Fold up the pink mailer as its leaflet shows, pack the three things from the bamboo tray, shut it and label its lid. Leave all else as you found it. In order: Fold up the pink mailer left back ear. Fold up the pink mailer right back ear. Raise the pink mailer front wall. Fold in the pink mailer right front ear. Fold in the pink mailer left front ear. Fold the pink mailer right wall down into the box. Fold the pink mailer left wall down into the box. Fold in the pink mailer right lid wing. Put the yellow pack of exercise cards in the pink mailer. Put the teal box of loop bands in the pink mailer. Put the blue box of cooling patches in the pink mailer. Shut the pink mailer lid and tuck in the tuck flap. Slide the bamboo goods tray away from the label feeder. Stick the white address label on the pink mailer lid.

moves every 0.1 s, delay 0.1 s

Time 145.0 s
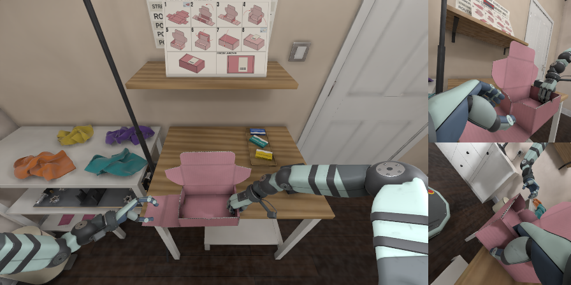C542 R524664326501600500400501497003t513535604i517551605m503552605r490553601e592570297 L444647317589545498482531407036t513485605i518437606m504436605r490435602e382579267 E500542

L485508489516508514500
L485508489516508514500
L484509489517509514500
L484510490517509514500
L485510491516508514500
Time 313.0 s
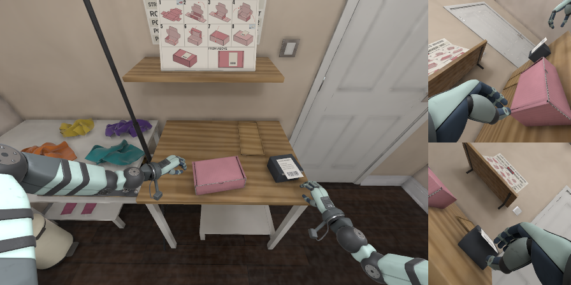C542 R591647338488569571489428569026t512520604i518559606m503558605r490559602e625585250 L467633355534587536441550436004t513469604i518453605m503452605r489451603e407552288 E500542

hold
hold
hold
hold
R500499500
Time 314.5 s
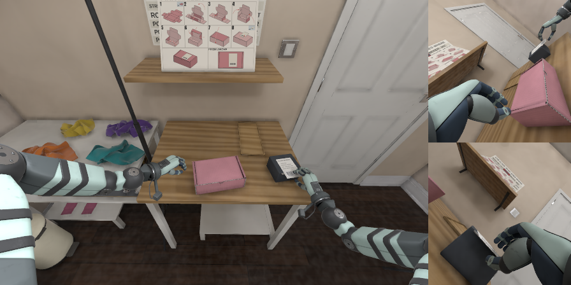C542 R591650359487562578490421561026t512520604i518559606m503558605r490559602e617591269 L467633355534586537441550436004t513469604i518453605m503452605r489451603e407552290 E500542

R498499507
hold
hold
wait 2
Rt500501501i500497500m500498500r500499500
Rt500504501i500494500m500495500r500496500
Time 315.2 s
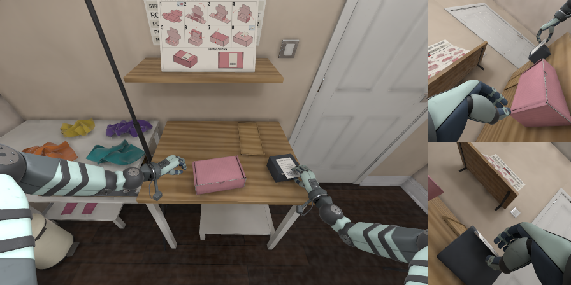C542 R591650362487562578490421561026t512520604i518559606m503558605r490559602e616592271 L467633355534586537441550436004t513469604i518453605m503452605r489451603e407552289 E500542

Rt500505500i500494500m500494500r500496500
Rt500506500i500494500m500494500r500496500
Rt500506500i500494500m500494500r500496500
Rt500505500i500493500m500494500r500496500
Rt500506500i500493500m500494500r500496500
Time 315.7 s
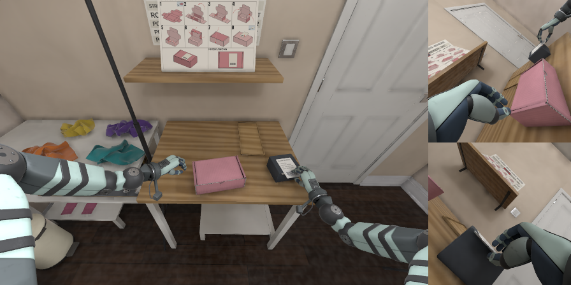C542 R591650362487562578490421561011t512527605i518550606m503550606r490554602e616592271 L467633355534586537441550436004t513469604i518453605m503452605r489451603e407552289 E500542

Rt500506499i500493499m500494499r500496500
Rt500506499i500495499m500494499r500495500
Rt500502499m500499499r500495500
Rt501505498i500495498m500498499r500493500
R499500499t501507498i499494498r500491500
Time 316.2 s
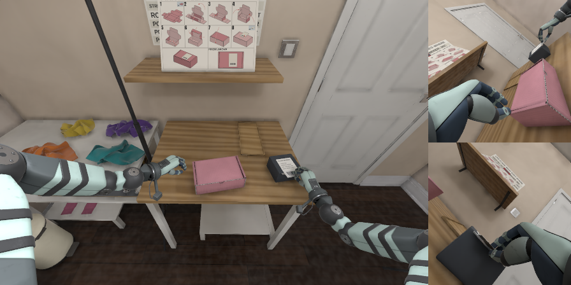C542 R591649362487561578490421561001t512531605i518545606m503545606r490547602e616592271 L467633355534586537441550436004t513469604i518453605m503452605r489451603e408552290 E500542

R499498499
R499492498m500497499r500499499
R500485496r501497499
R500478495t501507498i500495498
R500475493
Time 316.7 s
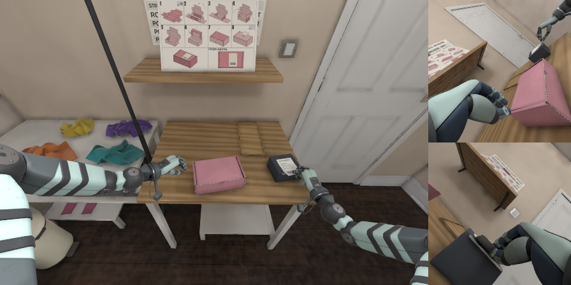C542 R591644361487562578490421561000t513533604i517543605m503544605r490541602e618588268 L467633355534587537441550436004t513469604i518453605m503452605r489451603e407552289 E500542

R500472493
R501471493
R501469493
R500470492e511491473
R500469491e510494472
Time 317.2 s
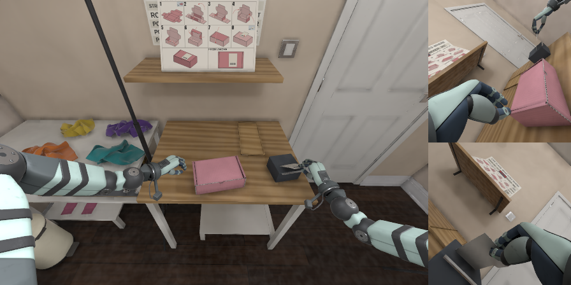C542 R591630358487562578490421561000t513534604i518543605m503544605r490540602e624580257 L467633355534586537441550436004t513469604i518453605m503452605r489451603e407552289 E500542

R500471491
R500480494
hold
hold
hold
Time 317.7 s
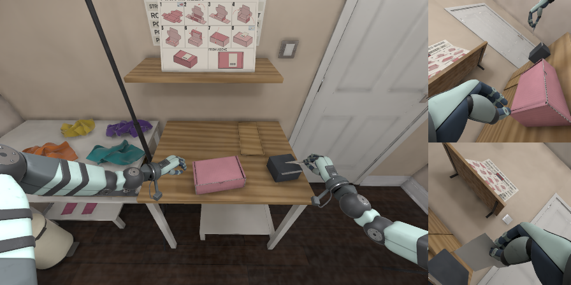C542 R592622356487562578490421561000t513534604i518543605m503544605r490540602e626579250 L467633355534586537441550436004t513469604i518453605m503452605r489451603e407552290 E500542

R494498510490499498500
R488496520479499497500
R485493525475499496500
R485494524474499495500m501497499
R483495522474499494500
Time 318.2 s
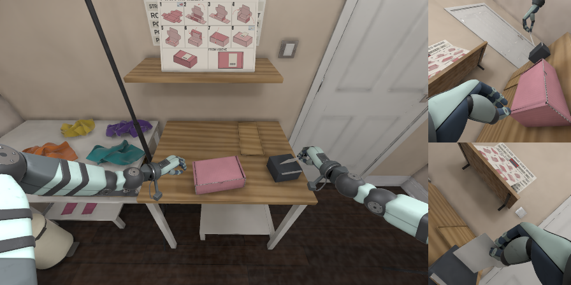C542 R587621365489584554485445582000t513534604i518543605m503544605r490540602e624571257 L467633355534586537441550436004t513469604i518453605m503452605r489451603e407552290 E500542

R479496519476500495500
R467496514485501497500
R455497509
R449498504
R448498503
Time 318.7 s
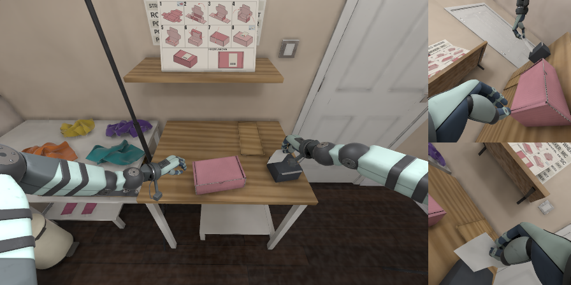C542 R569620371494594534483466592000t513534604i518543605m504543605r490540602e612559275 L467633355534586537441550436004t513469604i518453605m503452605r489451603e408552289 E500542

R447498503e473493529
R447498502501499500500e472495528
R448499501506500501500e475500524
R448500499514500503500
R448502498520500504500
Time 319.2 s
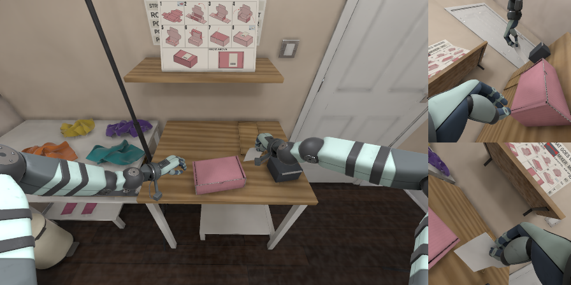C542 R544619373493592540484460590000t513534604i518543605m504543605r490540602e602556286 L467633355534586537441550436004t513469604i518453605m503452605r489451603e408551289 E500542

R449502498522500504500
R450504498522500504500
R452505498520500504500
R459506498513500502500
R467506498
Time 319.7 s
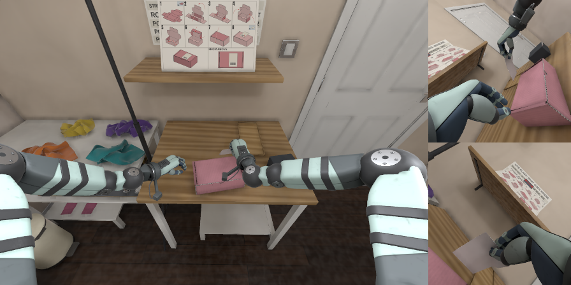C542 R516621373487570570487429569000t513534604i518543605m504543605r490540602e581564300 L467633355534586537441550436004t513469604i518453605m503452605r489451603e408551289 E500542

R482503499
R495501499
R501499499500500501500
hold
hold
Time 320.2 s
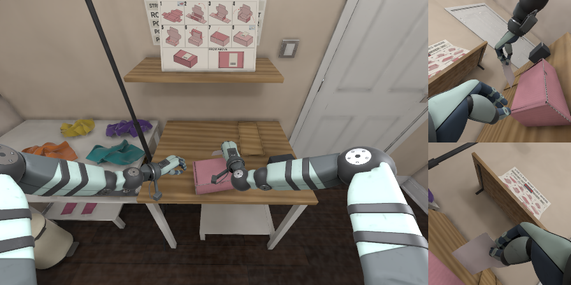C542 R511622373487570571487428568000t513534604i518543605m504543605r490540602e577565302 L467633355534586537441550436004t513469604i518453605m503452605r489451603e408551289 E500542

hold
hold
R502499499
hold
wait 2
R503506494
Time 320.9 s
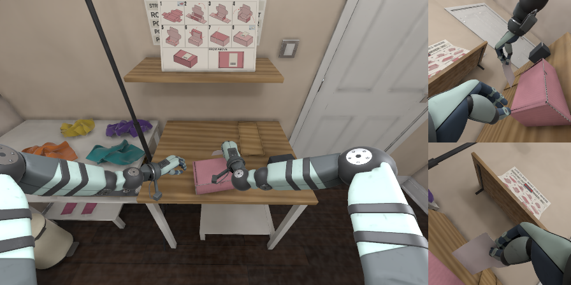C542 R511622373487570571487428568000t513534604i518543605m504543605r490540602e578565302 L467633355534586537441550436004t513469604i518453605m503452605r489451603e408551289 E500542

R505512491e497503502
R504515489e493504503
R503516489e490505503
R502516488
R502516488
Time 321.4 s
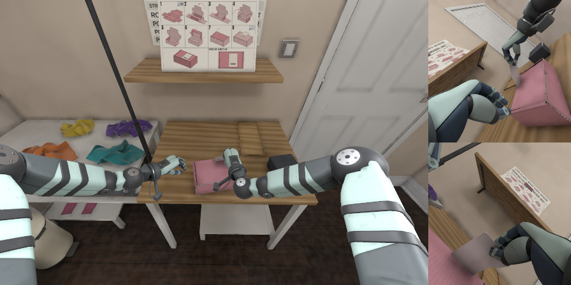C542 R513629369487569571487428568000t513533604i518543605m504543605r490540602e575566303 L467633355534586537441550436004t513469604i518453605m503452605r489451603e408551289 E500542

R503515488t500506498i500496499m500497498
R503516488
R502516489
R501516491m500498499
R501510494
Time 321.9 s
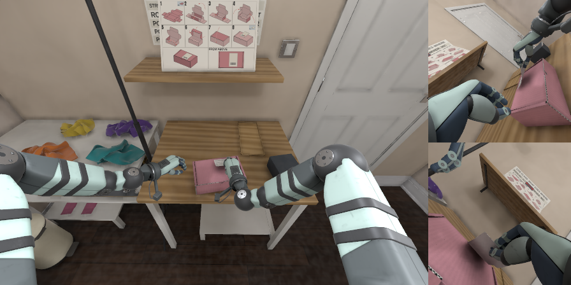C542 R513637364487569571487428568000t513533604i518543606m504543605r490540602e567567305 L467633355534586537441550436004t513469604i518453605m503452605r489451603e408551289 E500542

hold
hold
hold
L517502509
L533505519
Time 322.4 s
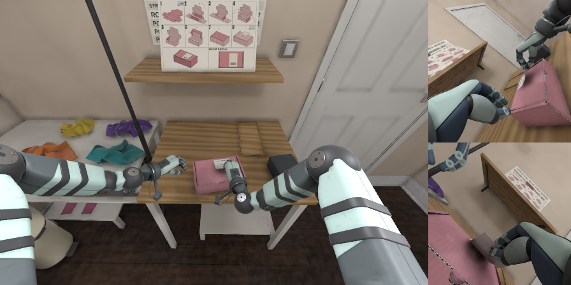C542 R514639363487569571487428568000t513533604i518543606m504543605r490540602e564567306 L469633356535586537442550436004t513469604i518453605m503452605r489451603e410552291 E500542

L542507524
L541507524
L540506523
L540506522
L540506522
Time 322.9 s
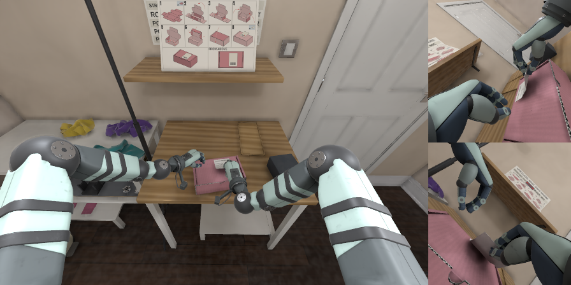C542 R514639363487569571487428568000t513533604i518543606m504543605r490540602e564567305 L488637368535586536441550437004t513469604i518453605m503452605r489451603e423557299 E500542

L539506523
L539507523
L536510520
L525513513
L513515505
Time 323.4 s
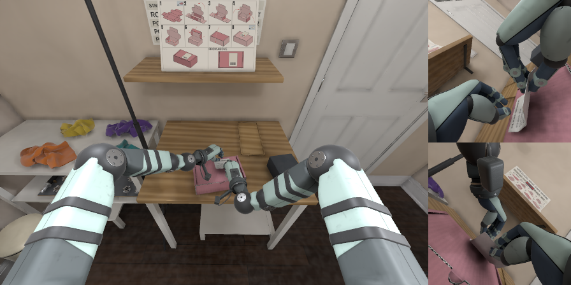C542 R513639363487569571487428568000t513533604i518543606m504543605r490540602e564567305 L508642380535586536441550437004t513469604i518453605m503452605r489451603e441567305 E500542

L506516501
L504515500
L502509499
L500506498
Lt499505501
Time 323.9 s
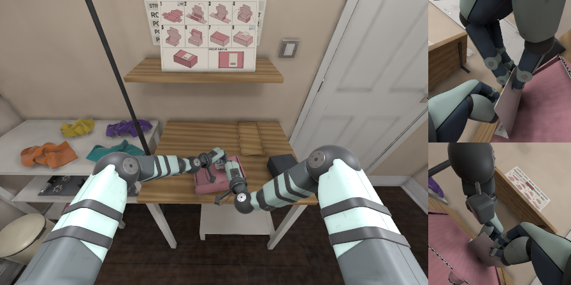C542 R514639363487569571487428568000t513533604i518543606m504543605r490540602e564568306 L511648381535586537442551437000t513464603i518453605m503452605r489451603e446575306 E500542

Lt499507502
Rt501505499m500499500 L500504499
Rt500502500i500499500 L500506499t499509502
Rt500499500i500501500m500501500 L500508499t498510503
R501499499r500501500
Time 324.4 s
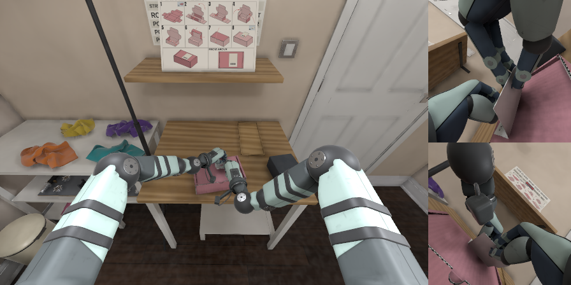C542 R514639363487569571487428568000t512532605i518543606m504543605r490540602e564568306 L511648382535586537442551437000t513464603i518453605m503452605r489451603e446575307 E500542

R501499499t500499499i500502500r500502500 Lt498512503
R501498499i500504501m500502500 Lt498513503
R501498498t500498500i500506501m500504500r500504500 Lt498514503
Rt500494499i500511500m500508500r500509500 Lt498515504
R501497496499500500500t500490499i500514500m500510500r500512500 Lt498515504
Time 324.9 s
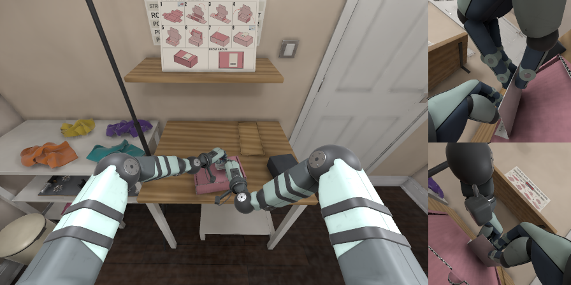C542 R514639363487569571487428568007t513527605i518545606m504548605r490544602e564567306 L511648382535586537442551437000t513465603i518453605m503452605r489451603e446575307 E500542

R506495488494495500500t500487498i500514499m500512500r500514500 Lt498516504
R512491480488490500500t500485498i500514499m500512500r500515500
R521487480484486500500t500484498i500512500m500512501r500510500 Lt494517503
R530486486483484500500t501482498i500512500m500511500r500513500 Lt493518503
R540488500484483499500t500485498m500509500r500510500 Lt494519503
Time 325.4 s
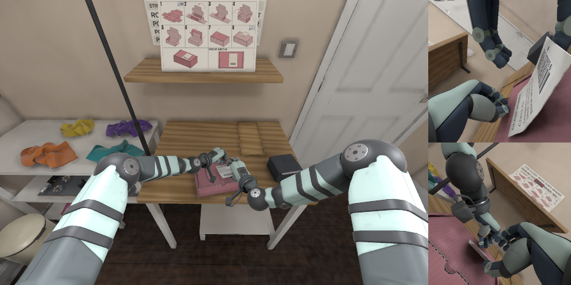C542 R521635357476582553474443578048t513505603i518566605m504566605r490564602e582556299 L511648382535586538442552437000t513465604i518452605m503452605r489451603e446575307 E500542

R546489510485483498500t500491499i500505500 Lt495520503
R549488516485484497500t500497500e527480475 Lt496520503
R550488516485483497500t500501501e521488480 Lt496521503
R549489515485483497500t500503501
R546490514486484497500t500506501 Lt496522503
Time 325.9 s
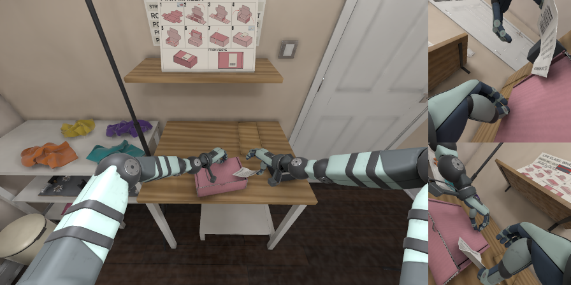C542 R546630363469593521449465579060t513498603i518570605m504571605r490571602e595547287 L511647382536586538442552437001t513466604i518452605m503452605r489451603e446576307 E500542

R529493509491490498500t500507501
R510497502496496499500t500507500 Lt496523503
R499500499t500505500
Rt500503500
Rt500502500 Lt496523502
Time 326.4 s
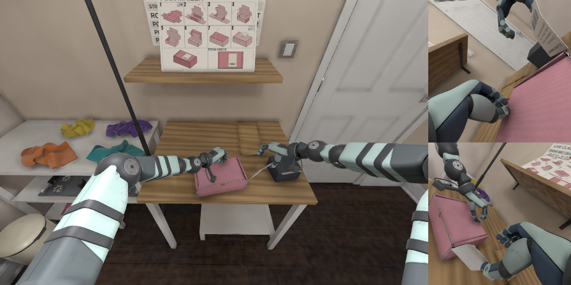C542 R554628365469595510442473576051t513507603i518570605m504571605r490571602e596548287 L511647382536585538442552437002t513467604i518452605m503452605r489451603e446575307 E500542

hold
Rt500501500
Rt500501501
hold
Rt499500501
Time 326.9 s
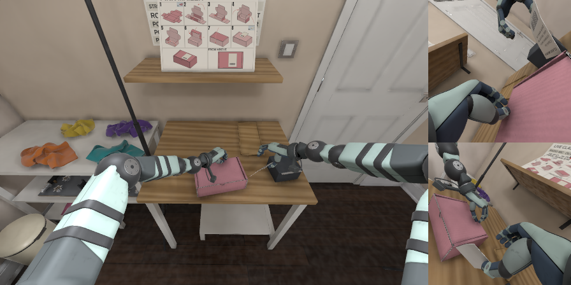C542 R554628364469595510442473576049t513509604i518570605m504571605r490571602e596548287 L511647382536586538442552437003t513468604i518452605m503452605r489451603e445575307 E500542

hold
hold
Rt500499500
hold
R499497500t500501500i500498500m500498500r500498500 L496508497t496523503
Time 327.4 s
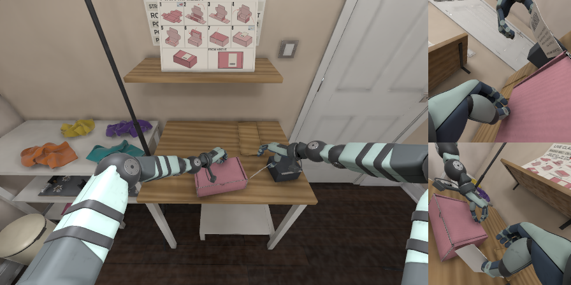C542 R554628364469595510442473576050t512508604i518570605m504571605r490571602e596548287 L511647382536586538442552437003t513468604i518452605m503452605r489451603e445575307 E500542

R500489500t500501500i500494500m500494500r500494500 L496503497
R501482500i500491500m500491500r500491500 L494495497
R501478499i500489500m500489500r500489500 L489485495
R498480499502501500500i500489500m500489500r500489500 L482478491e483477497
R490486501508507501500t500503500i500500499m500501500r500495500 L472479486500499501500t500501500e474476495
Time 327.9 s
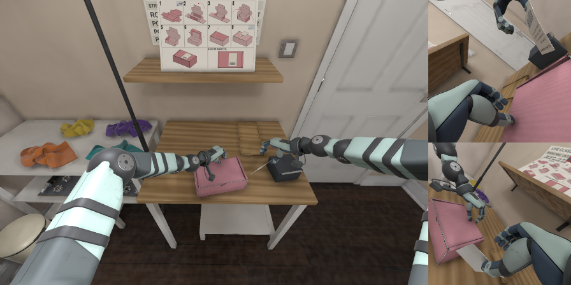C542 R554620364469594511442472577037t513509604i518558606m504559605r490559602e596543283 L508642380534586537441550437023t509488607i518452605m503452605r489451603e442568305 E500542

R482492502514513502500t501512499i500499499m500502499 L463486481t503485498
R479494502516515503500t502522497i500494498m500500499 L458490479500499500500t503482498
R476496502516515503500t502530492i499486496m500494498 L458491479t503485498
R467499504516515503500 L459492479
R457501506516515502500t502518493i500487496m500489498r500498500 L464493481500499500500
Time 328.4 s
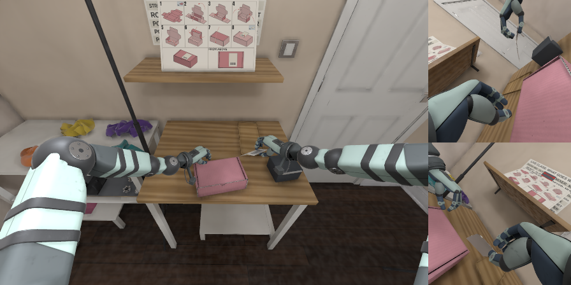C542 R545617367471587540461451578007t514533600i517549602m504557604r490558602e596542282 L490637371533587537442550436006t512471605i518452605m503452605r489451603e428559302 E500542

R452502507516514502500t501509497i500490498r500495500 L478495489
R452503507515514502500i500489497m500492499r500492500
R455504506513513502500t500508497i499488496m500494499r500490500
R458504504511511502500t500505499i499491497m500496500r500492500e465524525
R463505501507506501500t500500501i500494499m500498501r500494500e474523518
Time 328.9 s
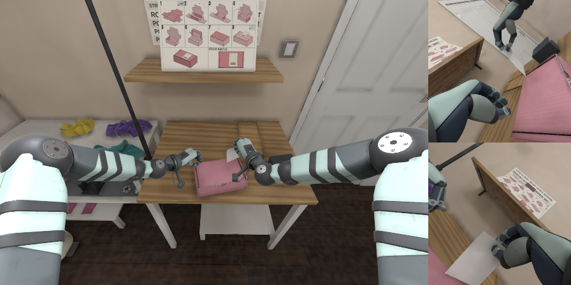C542 R521618371481572566481431570000t514538599i517545603m504548603r490548603e581549296 L482635367533587538443550435004t513469605i518452605m503452605r489451603e421555298 E500542

R472505499t499496502i500497499m500500501
R485503498t499494503i500498500m500501501
Rt499493502i499500500m500502500
Rt500494502i500502501m500501500
Rt500495501i501503501
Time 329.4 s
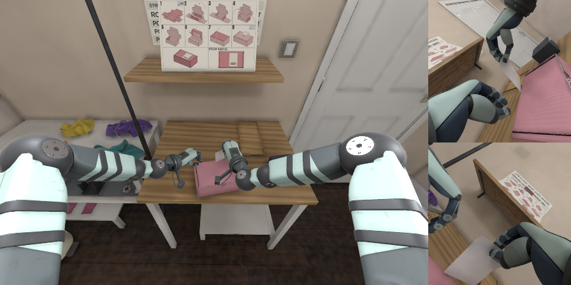C542 R512620371483569570483428568003t513531603i517544604m504549605r490544602e573555301 L482635367533587538443550435004t513469605i518452605m503452605r489451603e421555298 E500542

R501500500501501502500t500495501i501503501 L500500499
R500502500502503505500m500501501
R500504499502505508500
R500505499503506509500t500498500i500501500
R500505499503507510500
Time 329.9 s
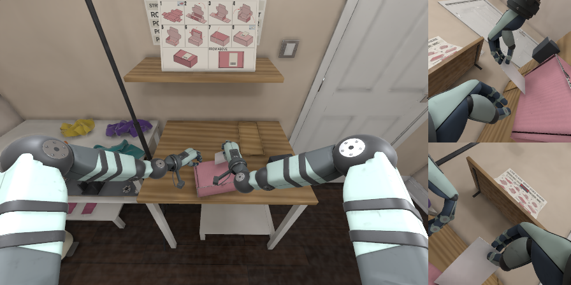C542 R511622372481566573495425566010t513525604i518547605m504550605r490544602e571558302 L482635367533587538443550435004t513469605i518452605m503452605r489451603e421555298 E500542

R499505499503507510500
R499503499503506508500t500501501i500505501m500503500r500509500
R500502499502503505500
Rr500507499
Ri500502500r500503500
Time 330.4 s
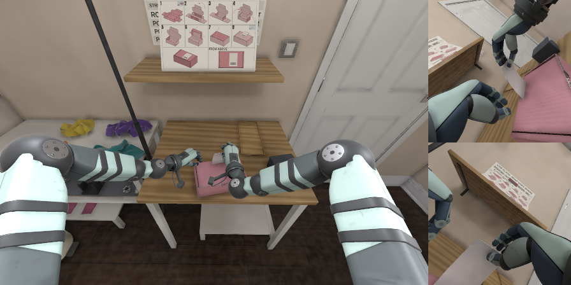C542 R511623372480561577509423563014t513525605i518552606m504552605r490551602e567562304 L482635367533587538443550435004t513469605i518452605m503452605r489451603e421555298 E500542

hold
hold
R501498501500502500500t499500500
R501496504500503500500
R502497505
R501500502
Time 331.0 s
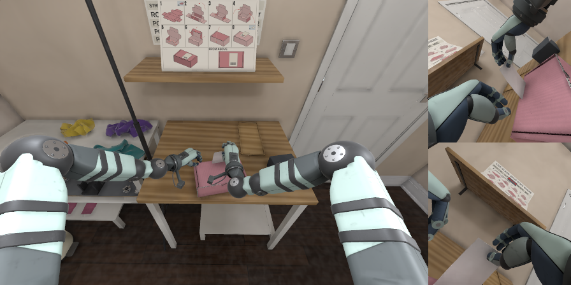C542 R511622374481561577510423563015t512526605i518553606m504553605r490553602e569564304 L482635367533587538443550435004t513469605i518452605m503452605r489451603e421555298 E500542

R502504495
R502507488
R503509485t500500499
R503511485
R503512485
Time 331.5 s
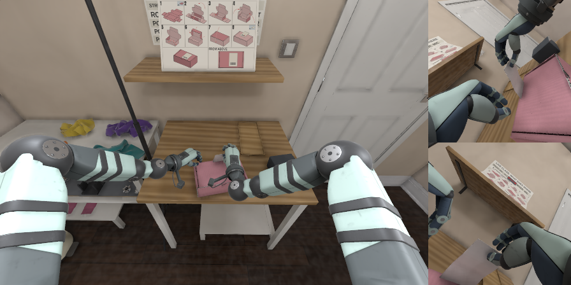C542 R512625370481561577510423563014t512526605i518553606m504553605r490553602e566563304 L482635367533587538443550435004t513469605i518452605m503452605r489451603e421555298 E500542

R503513485
R503514485t501500500
R503515486
R502515488
R502515490
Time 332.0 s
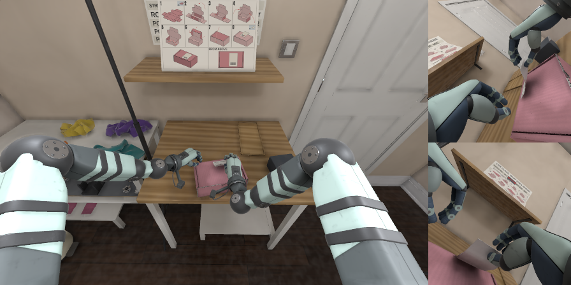C542 R514632363481560577510423563015t513526604i518553606m504553605r490553602e557563305 L482635367533587538443550435004t513469605i518452605m503452605r489451603e421555298 E500542

R502512493
R502509495t500500501
R501506496
hold
hold
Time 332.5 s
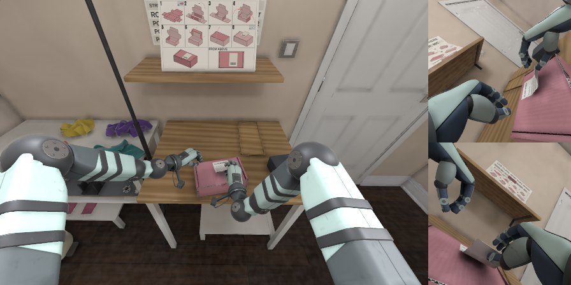C542 R514638360481560578510423563015t513525605i518553606m504553605r490553602e552566306 L482635367533587538443550435004t513469605i518452605m503452605r489451603e421555298 E500542

R501499499
L502499500
L515502507497501498500
L530506515494502495500
L539508520492503494500
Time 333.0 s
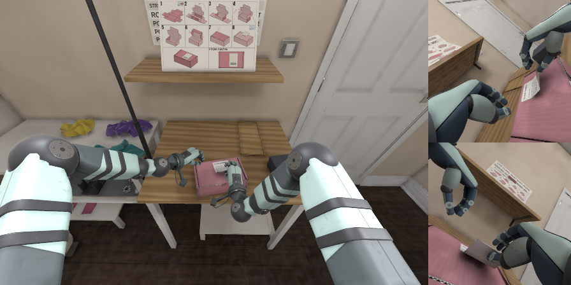C542 R514638361481560578510423563015t513526605i518553606m504553605r490553602e553566306 L487636370535587535443550434004t513469605i518452605m503452605r489451603e423556299 E500542

L540508520492503494500
Rt500500499 L539508519493503494500
Rt499500499 L536510517493502495500
L528513512496501497500
L519516505
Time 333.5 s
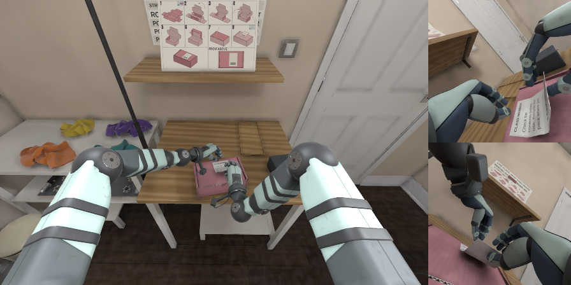C542 R514638360481560577510423563015t513526604i518553606m504553605r490553602e552566306 L507642380546587521445546430004t513469605i518452605m503452605r489451603e440572306 E500542

L509517501500500499500
L503516499
Rt499500500 L500510499
L499505498
L499498499t499505501
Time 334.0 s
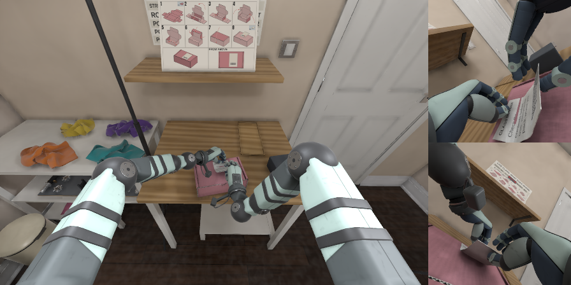C542 R514638361481560578510423563015t512525604i518553606m504553605r490553602e552566306 L510648381547586521445547430000t514465603i518452605m503452605r489451603e443579306 E500542

L500491498500500501500
L501490491t499506501
L503495482t499502500
L502505484t500500501
Rt500500501 L501512493t500499500
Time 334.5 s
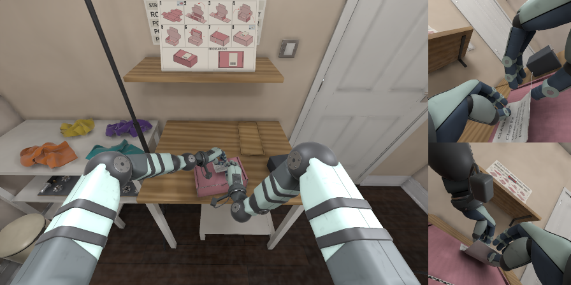C542 R514638360481560577510423563015t512525604i518553606m504553605r490553602e552566306 L511646376546586521445546430005t512470604i518452605m503452605r489451603e441574306 E500542

L500512498
hold
hold
Rt501500500 Lt499506502
Lt498508502
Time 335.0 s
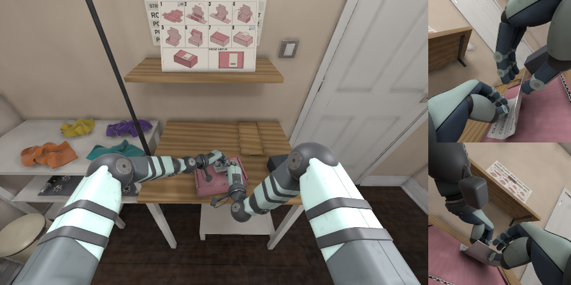C542 R514638361481560578510423563015t512525605i518553606m504553605r490553602e552566306 L511648376546586521445547431000t514464603i518452605m503452605r489451603e442575307 E500542

hold
R500500500499500500500t502500500 Lt498510503
R500500501493499499500 L501506499t498510503
R500501501486496499500 L501507499t498511503
R500500502483494499500 Lt497512503
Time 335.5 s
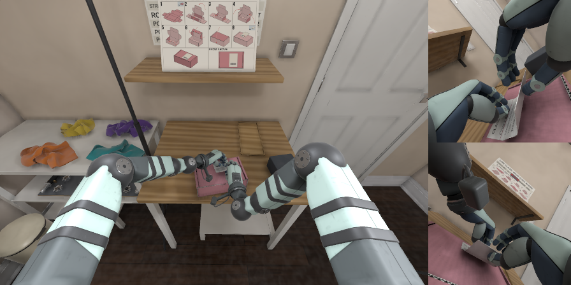C542 R514639361481568571508429570014t512526605i518553606m504553605r490553602e563566306 L511648376547586521445547431000t514465603i518452605m503452605r489451603e442576307 E500542

R499499503483494499500 Lt497513503
R499499504482494499500t502499500
R500499505482493498500t502499499 L500508499t497514503
R500499504482493498500e525516490 Lt497515503
R499500504482494498500
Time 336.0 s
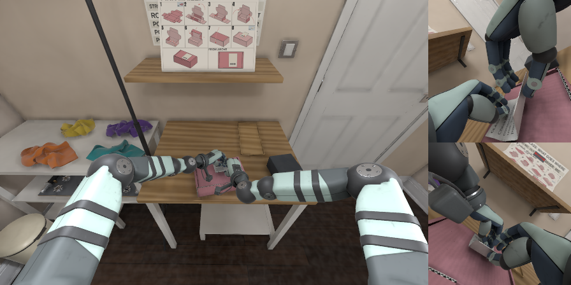C542 R513640362477586546498452588015t513525604i518553606m504553605r490553602e585576300 L511648377547586521445547431001t513466603i518452605m503452605r489451603e442576307 E500542

R500502503481495498500 Lt497516503
R499502503482495498500
R500502499488497499500 Lt496517503
R501501495t500500501
R502500493t500500501 Lt496518503
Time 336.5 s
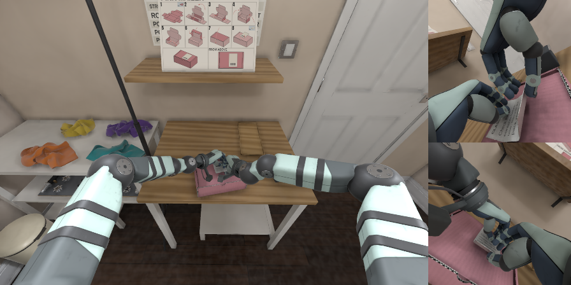C542 R514641361477595520491478597015t514525604i518553606m504553605r490553602e587575300 L511648377547586522445547431001t513466603i518452605m503452605r489451603e442576307 E500542

R501500493
R501501493t499500500 Lt496519503
R501501493
hold
R500500498 Lt496519503
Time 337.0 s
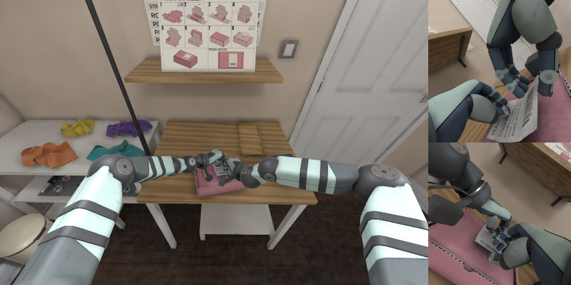C542 R514642358477595520491478597015t513525604i518553606m504553605r490553602e588575299 L511648377547586522445547431002t513467604i518452605m503452605r489451603e442576307 E500542

Lt496520503
R500500500
hold
hold
hold
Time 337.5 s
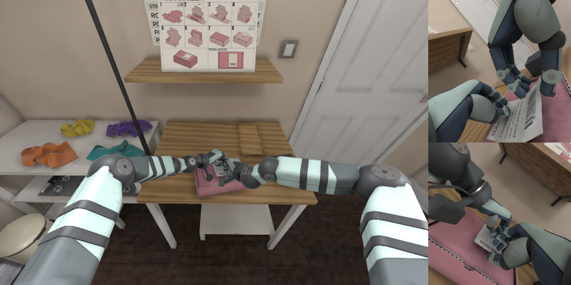C542 R514642358477595520491478597015t513525604i518553606m504553605r490553602e588575299 L511647377547586522445547431003t513468604i518452605m503452605r489451603e442576307 E500542

R499501501
hold
hold
hold
R500500497
